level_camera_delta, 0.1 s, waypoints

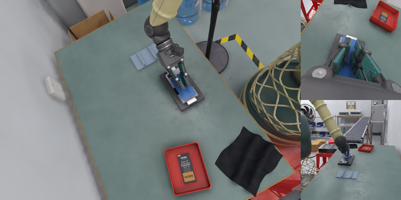R 5 693 327, 35 65 -67, -89 0 -46, 12. Camera 770, -16 92 35, 98 18 0

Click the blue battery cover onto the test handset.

R499506499500501500488
